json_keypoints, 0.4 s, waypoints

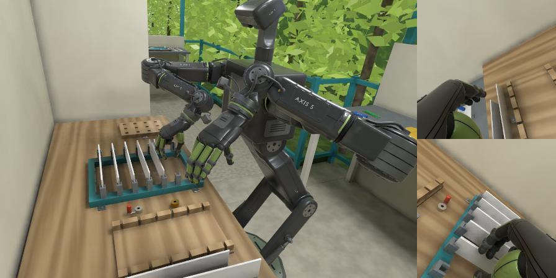R 358 5 961, 6 -1 -100, 100 -2 6, 23, tips 15 28 124, 24 66 126, 7 66 125, -10 40 66, -21 39 59. L 349 338 1106, 0 0 -100, -97 -25 0, 96, tips 15 12 123, 21 -106 124, 4 -106 125, -13 -107 122, -28 -104 102. Base. Camera 578 819 1434, -37 -82 -43, -92 38 7
{"right": {"points": [349.9, 5.2, 1080.6, 336.0, 5.0, 959.4, 379.2, 4.0, 962.2], "thumb": [14.7, 27.7, 124.3], "index": [23.6, 65.9, 125.8], "middle": [6.7, 66.0, 125.2], "ring": [-10.0, 39.9, 66.1], "little": [-21.4, 39.1, 59.2]}, "left": {"points": [349.7, 337.9, 1226.2, 293.1, 323.5, 1106.4, 405.4, 352.5, 1106.0], "thumb": [15.0, 12.0, 123.1], "index": [21.1, -105.7, 124.2], "middle": [4.0, -106.2, 125.3], "ring": [-12.6, -106.9, 121.5], "little": [-28.1, -104.4, 102.2]}, "base": [0.0, 0.0, 0.000]}

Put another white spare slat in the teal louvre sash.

{"right": {"points": [349.3, 7.3, 1081.2, 335.4, 6.9, 960.1, 378.7, 5.9, 962.9], "thumb": [14.7, 27.8, 124.3], "index": [23.6, 66.7, 125.8], "middle": [6.7, 65.9, 125.3], "ring": [-10.1, 40.0, 65.9], "little": [-20.9, 39.1, 59.1]}, "left": {"points": [349.0, 339.4, 1226.1, 292.4, 324.9, 1106.3, 404.7, 353.9, 1105.9]}, "base": [-43.4, 96.6, -0.003]}
